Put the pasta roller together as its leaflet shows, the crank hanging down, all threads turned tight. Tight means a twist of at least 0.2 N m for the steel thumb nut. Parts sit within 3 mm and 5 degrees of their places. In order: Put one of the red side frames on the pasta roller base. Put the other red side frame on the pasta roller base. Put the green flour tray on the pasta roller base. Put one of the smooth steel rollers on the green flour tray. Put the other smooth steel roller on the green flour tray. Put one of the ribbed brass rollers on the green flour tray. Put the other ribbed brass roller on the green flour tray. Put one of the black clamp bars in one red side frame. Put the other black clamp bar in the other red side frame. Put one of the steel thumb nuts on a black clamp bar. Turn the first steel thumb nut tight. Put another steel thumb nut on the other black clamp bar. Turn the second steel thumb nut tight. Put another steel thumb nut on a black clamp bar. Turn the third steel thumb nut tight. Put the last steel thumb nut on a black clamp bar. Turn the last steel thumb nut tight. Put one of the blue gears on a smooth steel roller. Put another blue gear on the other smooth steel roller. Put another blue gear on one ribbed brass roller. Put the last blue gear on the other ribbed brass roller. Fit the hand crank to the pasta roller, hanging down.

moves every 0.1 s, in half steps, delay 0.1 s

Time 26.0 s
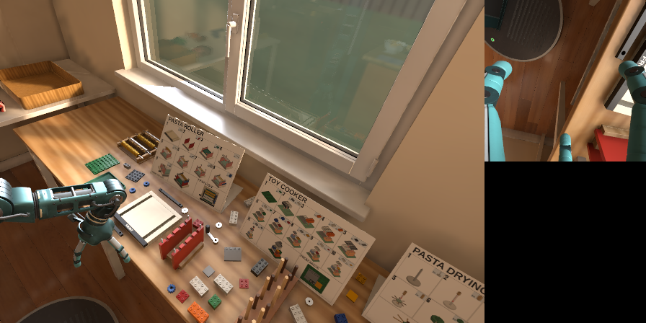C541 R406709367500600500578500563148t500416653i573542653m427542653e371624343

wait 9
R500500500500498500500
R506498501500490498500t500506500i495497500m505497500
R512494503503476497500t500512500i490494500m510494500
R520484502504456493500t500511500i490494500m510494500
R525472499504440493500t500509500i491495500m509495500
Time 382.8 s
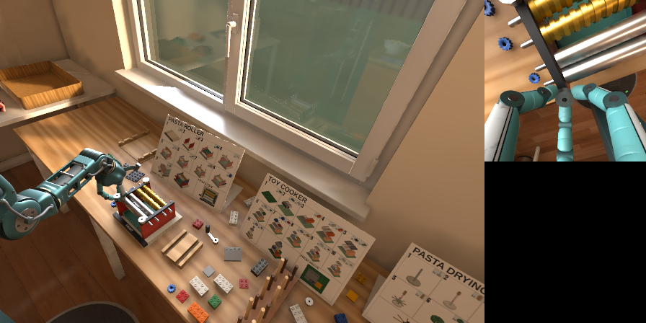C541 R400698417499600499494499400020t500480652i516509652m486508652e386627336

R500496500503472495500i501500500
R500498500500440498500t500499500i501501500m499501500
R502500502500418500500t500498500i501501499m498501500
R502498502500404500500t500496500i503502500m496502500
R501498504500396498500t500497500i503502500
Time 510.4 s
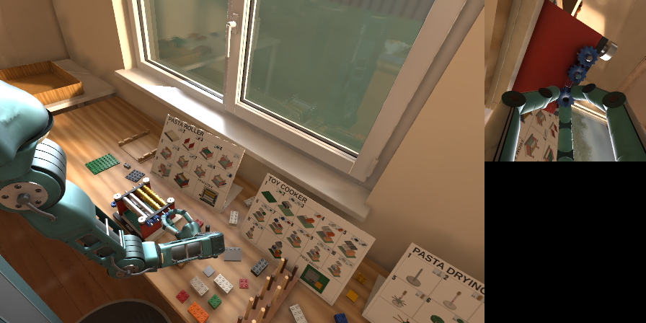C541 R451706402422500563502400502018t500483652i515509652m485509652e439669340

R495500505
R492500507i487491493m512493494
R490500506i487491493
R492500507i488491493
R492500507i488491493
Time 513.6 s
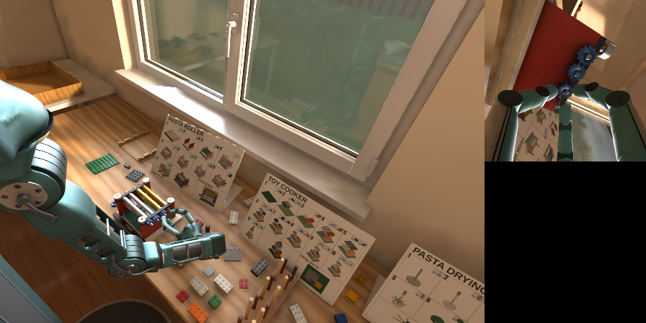C541 R452706401422500563502400502026t500479652i519511652m482511652e439668340

R500500500502502498500t500504500i496498500m504498500
R498500500505504497500
Ri496498500
Rt500501500i498499499
Rt500504498i494497497m505497497
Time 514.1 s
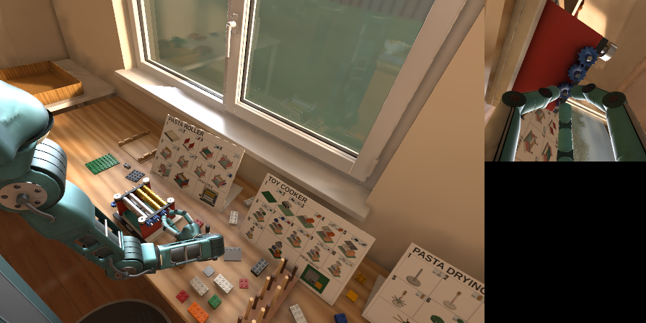C541 R452706401423500564501400500018t500483652i515509652m485509652e438669339

Rt500499500i499500500m501500500
Rt500503499i495497498m505497498
R497500503t500506498i492495496m508495496
R495500505t500509496i489493494m511494494
R492500507t500498502i504502503m497502503
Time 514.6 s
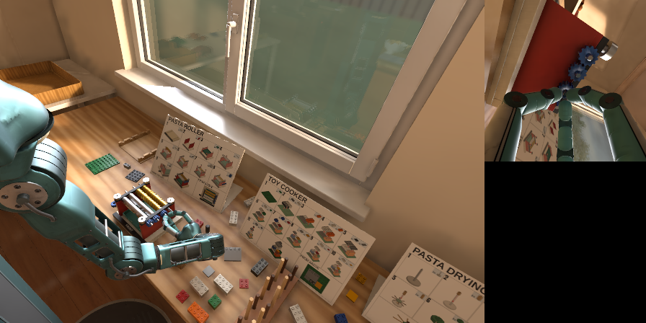C541 R451706401423500564501400500001t500489649i507504648m493504648e438669339

R492500507t500497502i503502502m497502502
R492500507t500501500i498499499m503499499
R492500507t500498501i503502502m497502502
hold
R498500502i505503503m494503503
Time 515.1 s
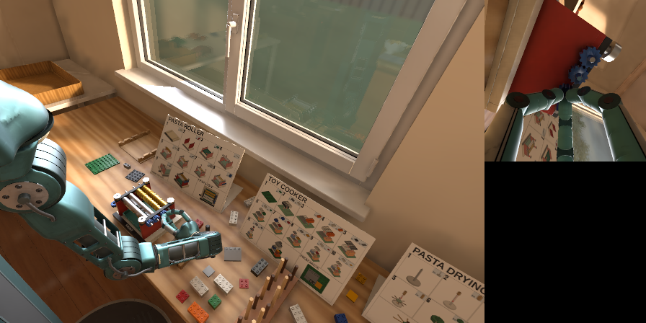C541 R450706403423500564500400500009t500486652i510506651m490506651e437669339

Ri505503502
Rm497502501
R498500500t500497500i507504502m497502500
R508500492t500492501i512507502m493504500
R520496484501498496500t500490501i512507501m492504500
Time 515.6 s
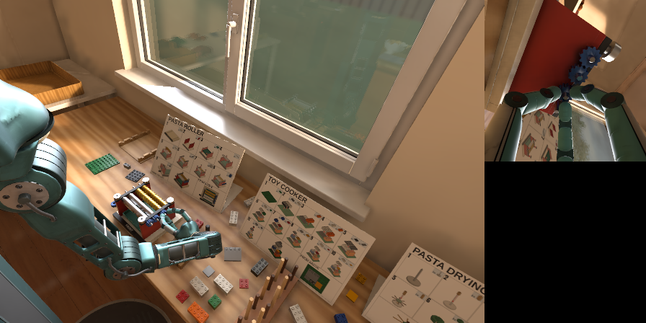C541 R450706402423500564501400500021t500482652i518510653m484509652e437669339

R529472490503484476500t500493500i505503499
R526446504506470454500
R508428518510458445500
R483422529514450444500i499499500
R453430547514448446500
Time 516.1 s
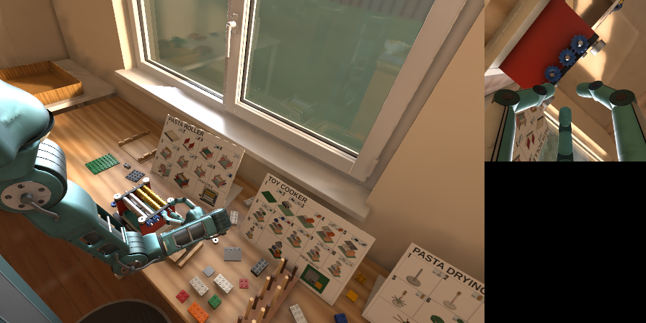C541 R454695403414524545469406490034t500475652i523513652m478513653e440668342

R425448563513450450500
R407474576513456452500
R398494580512464456500
R392506579511470459500
R391510576514474462500
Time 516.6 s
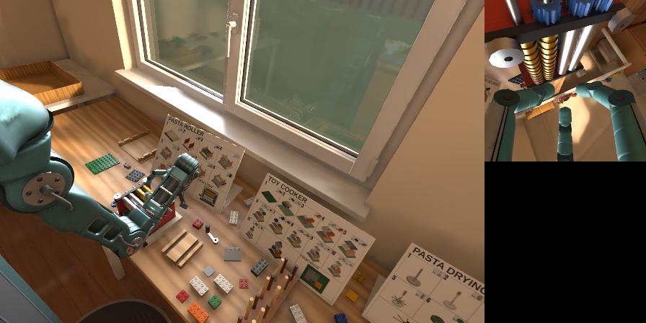C541 R431687420422561514439431461034t500475652i522513653m478513653e434667353

R388512570516476467500
R386516563516476467500
R384530554516474465500
R384542542515472460500
R393554521512470454500
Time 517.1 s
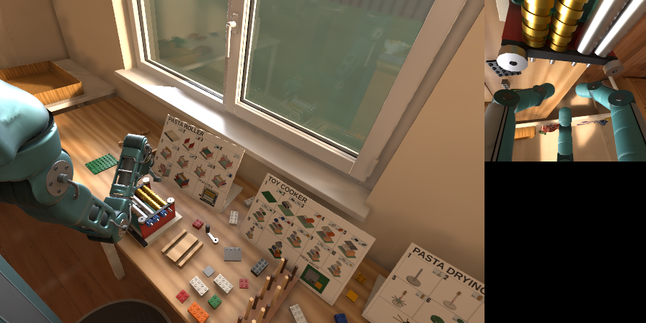C541 R401694437444583507433460437034t500475652i522513653m478513653e420666361

R409564502509470449500
R440570485503470447500
R469568473500472447500
R490554471498476454500
R499536477498482465500
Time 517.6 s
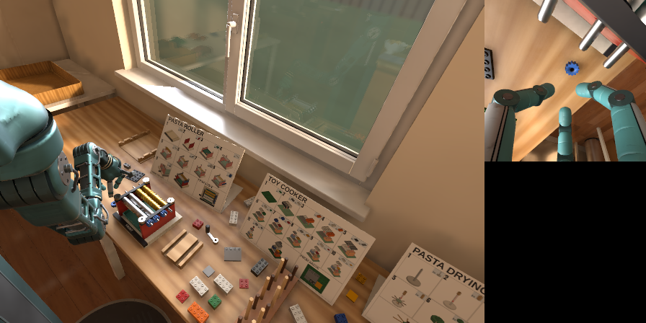C541 R385711434488599501444494418034t500475652i522513653m478513653e406666360

R503518488500490480500
hold
hold
hold
hold
R502520498498502500500
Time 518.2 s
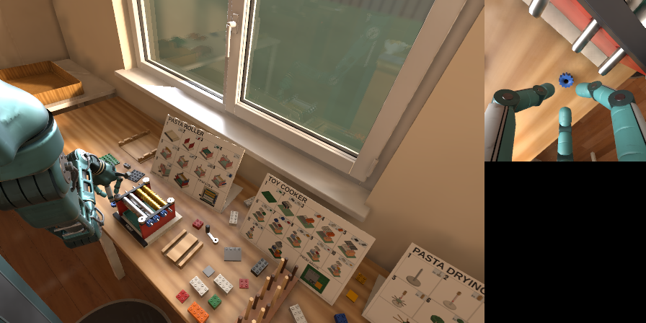C541 R385715432500600500449500414034t500475652i522513653m478513653e404666358

R505540497498502502500
R506546499500502502500
R504542499
R500534498
R500524500
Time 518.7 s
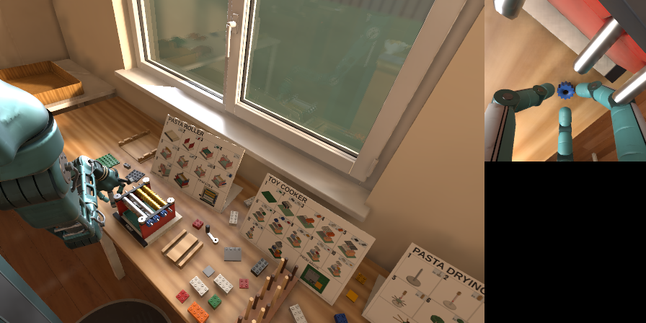C541 R386725432500600499447499415034t500475652i522513653m478513653e404667357

R500512500
hold
hold
hold
Rt500505500i495497500m505497500
hold
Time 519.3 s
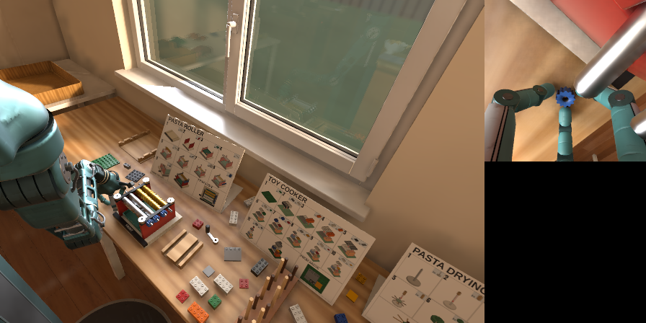C541 R386727432500600500447499415032t500476652i521512653m479512653e404667357

Rt500505500i495497500m505497500
Rt500505500i495497500m505497500
Rt500505500i495497500m505497500
Rt500501500i499499500m503498500
Rt500503498i494497497m506497497
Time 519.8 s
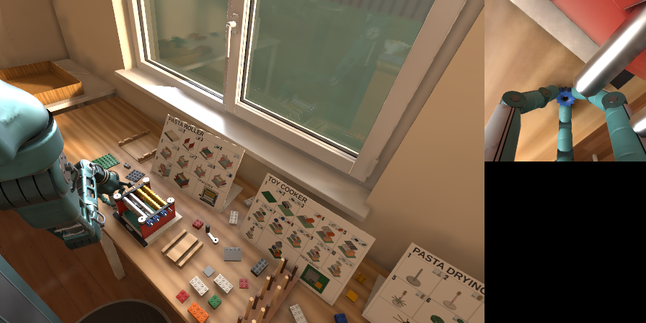C541 R386727432500600500447499415020t500481653i516509654m484509654e404667357

Rt500508496i489494494m511494494
Rt500511494i485491491m514492491
hold
R500490502t500510496
R497476503501502504500t500509496i486492492m513493493
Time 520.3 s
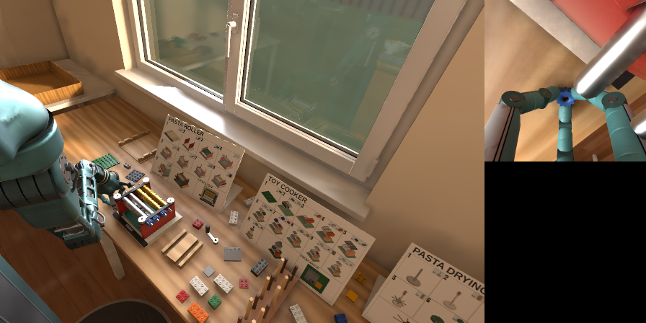C541 R386727432500600499447499415018t500483651i515509652m485508652e404667357

R494458519503512521500
R491442543505528544500
R505428561506540557500
R537420564505544559500
R570422554505544552500
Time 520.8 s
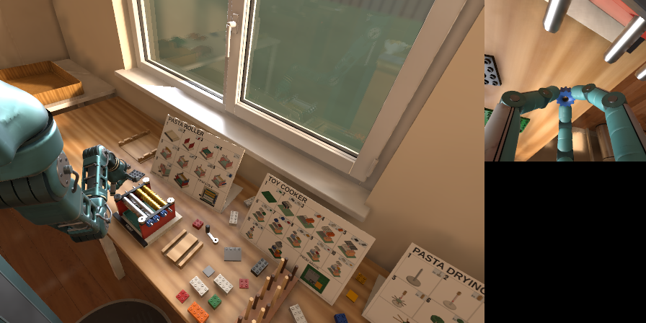C541 R387710444463593509430479431018t500483652i515509652m485508652e410665363

R597424544504544546500
R612434529501544541500
R621442517500540537500
R627456501497538532500
R628476485492538529500
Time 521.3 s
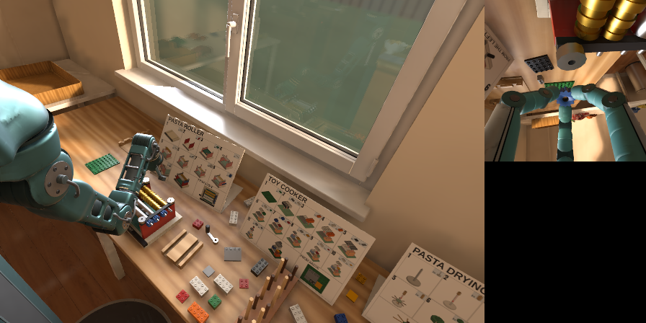C541 R413693452440575528422453458018t500483652i515509652m485508652e422664366

R628494467485536530500
R625508452483536529500
R620518440481536531500
R614526431478536534500
R608530419479538540500
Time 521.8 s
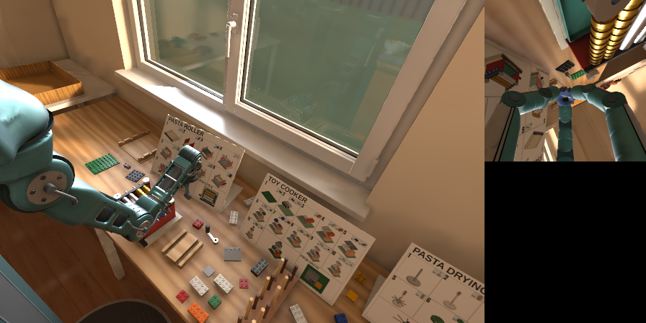C541 R450694438431559542434425497018t500483652i515509652m485508652e440662362

R596536409479538549500
R571542401477538558500
R537546396477534567500
R505544405481528569500
R478532423487524569500
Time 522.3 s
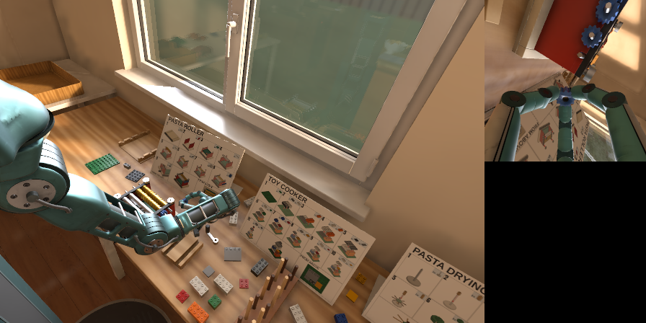C541 R465704413422527557489405529018t500483652i515509652m485508652e452661351

R467520444491518559500
R465510464496512548500
R474504480497506532500
R488502491
hold
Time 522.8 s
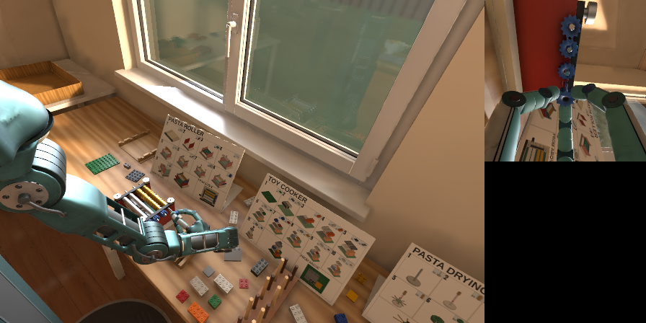C541 R458706404424500565528410533018t500483652i515509652m485508652e453662347

hold
hold
R497500503
R496500507
R494502509i486491492m512494494
R494500509
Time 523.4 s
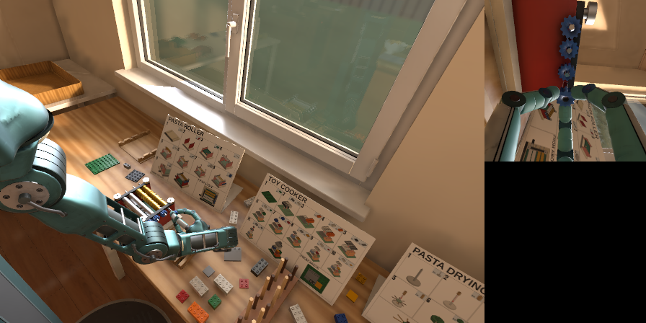C541 R457706405424500564527410533018t500483652i515509652m485508652e453662347

R492500508
R492500508
R494502507
Ri486491492
R499500504i486491492m512494494
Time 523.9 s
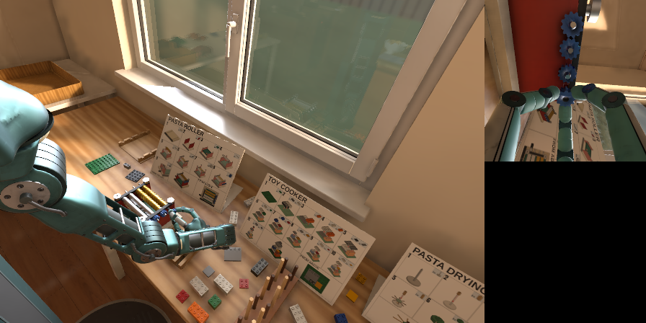C541 R456706406423500564527410533018t500483652i515509652m485508652e452662348

R499498504i486490492m512494494
R498498502i486490492m512494494
Ri486490492m512494494
R496500501i486490492m512494494
Ri486490492m512494494
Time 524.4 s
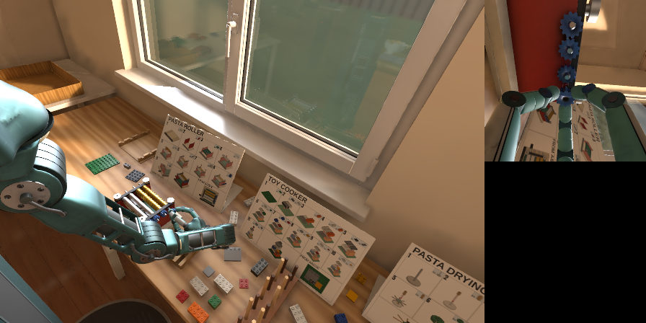C541 R455706407424500564527410533018t500483652i515509652m485508652e451663347

R498502500i486490492m512494494
R500502502i486490492m512494494
R502502502i486490492m512494494
R501500504i486490492m512494494
R497500505500500500500i486490492m512494494
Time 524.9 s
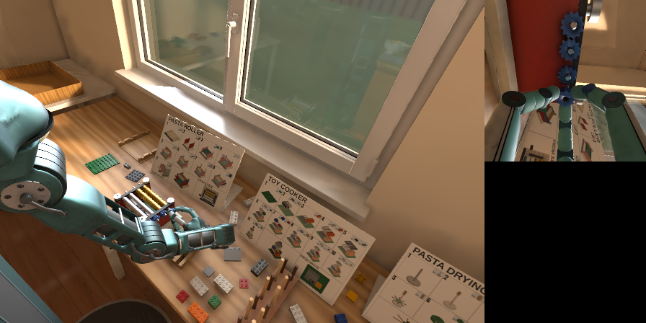C541 R455706407423500564527410533018t500483652i515509652m485508652e451663348

R492500507i486490492m512494494
R492500507i486490492m512494494
R492500507i486490492m512494494
R492500507i486490492m512494494
R492500507i486490492m512494494
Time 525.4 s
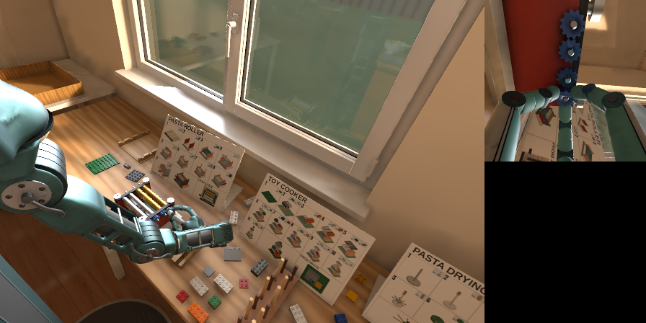C541 R453706409423500564527409533018t500483652i515509652m485508652e449663348

R492500508i486490492m512494494
R492500508i486490492m512494494
Ri486490492m512494494
Ri486490492m512494494
Ri486490492m512494494
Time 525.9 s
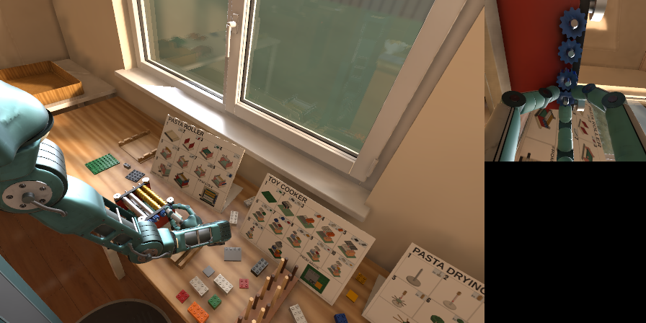C541 R452706410423500564527410533018t500483652i515509652m485508652e449664348

Ri486490492m512494494
Rt500507497i489492494m509496496
Rt500502499i496497498m503498499
Rt500499500i501500500m499500500
Rt500499500i501501500
Rt500498500i501501500m498501500
Rt500498500i502501500m498501500
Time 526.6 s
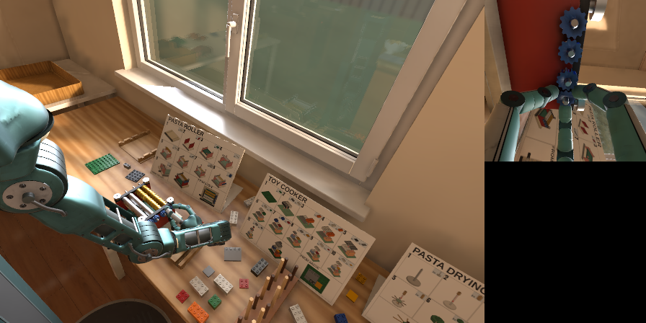C541 R452706410423500564527410533021t500481652i517510653m484509652e449664348

Rt500496500i504502500m496502500
Rm496502500
Ri504502500m496502500
Rt500498500i503502500m498501500
R500500498
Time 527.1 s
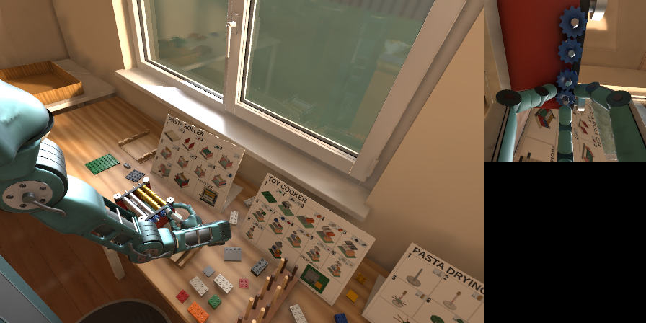C541 R452706410423500564527410533029t500477652i520512652m480512652e449664348

R510500490i501500500m501500500
R522500482t500501500i499499500
R539498482498506498500t500501500i499500500m499500500
R552496487495514495500t500500501
R578494501484532490500
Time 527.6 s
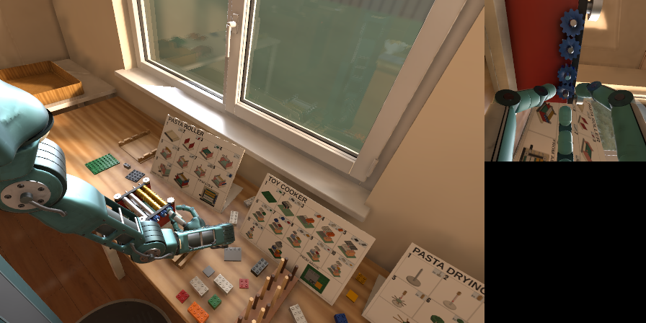C541 R457706407425501566527410533030t500477652i521512652m480511652e451663347

R599492514470550489500t500499500
R611494516460564495500
R612498512454572504500
R603500504450576512500
R593502496451580516500
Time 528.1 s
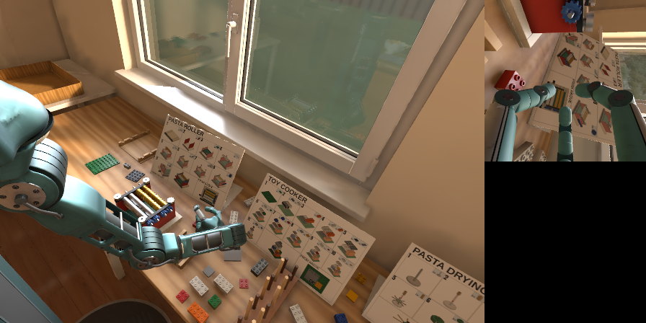C541 R487706410469531590545422543032t500476652i521512652m479512652e452664343

R582504483454582521500
R570506472456582523500
R558506460458582525500
R547506453461582528500
R536504447463584527500
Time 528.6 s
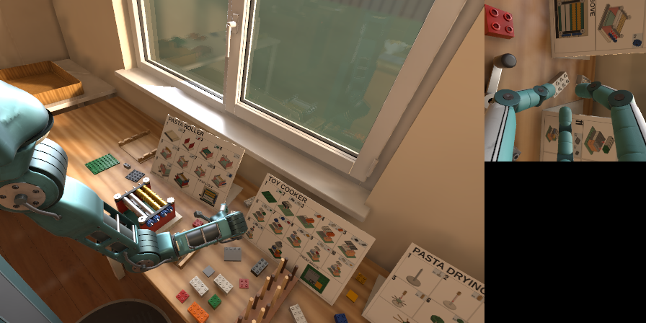C541 R507708404519564574581447525032t500476652i521512652m479512652e449665342

R525502442466586525500
R513498441470588526500
R504494444472590525500
R495492450478590524500
R487490456485592521500
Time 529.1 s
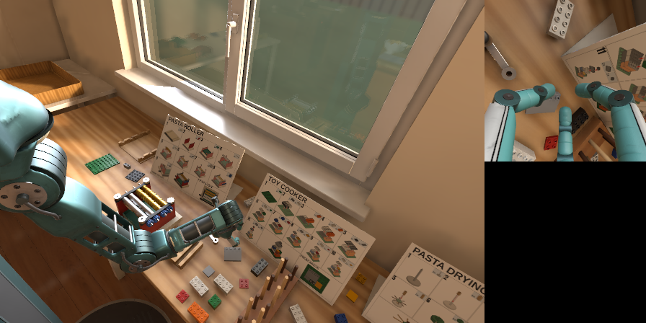C541 R513708388541588524588468465032t500476652i521512652m479512652e446666342

R480486469491594521500
R473484482498594520500
R470486497506594520500
R466490513512592519500
R464492531520588521500
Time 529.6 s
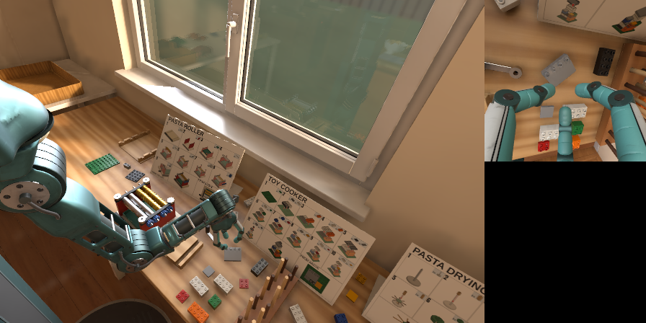C541 R507704380523596486528480406032t500476652i521512652m479512652e442667343

R464492543526586520500
R467496546526576520500
R469504546526562520500
R474512535520546519500
R478516524513530515500
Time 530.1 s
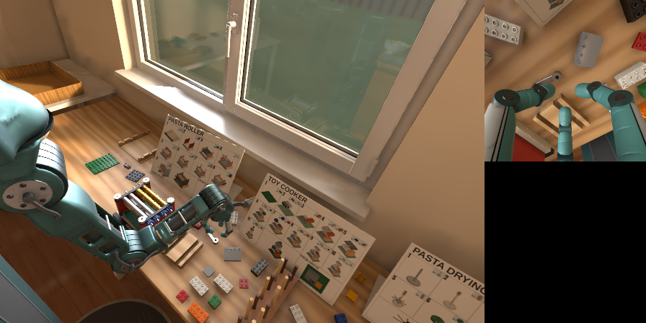C541 R497704392498600501462500407032t500476652i521512652m479512652e438668343

R487512512506514510500
R495504503503504503500
hold
R498500500500500500500
hold
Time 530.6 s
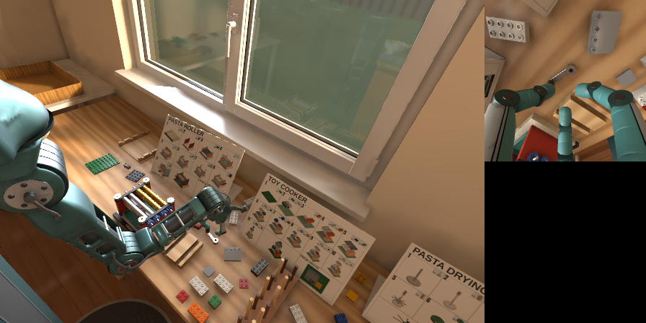C541 R495706394493600506453502412032t500476652i521512652m479512652e437669342

R500500500
hold
R500490498e500490500
R500474498e500476500
R500464500e500464500
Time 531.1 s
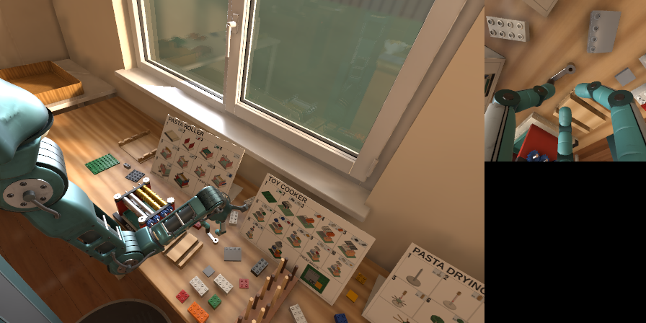C541 R494703394492600506453502412032t500476652i521512652m479512652e437666342

R500468500e500466500
R500480500e500478500
hold
hold
hold
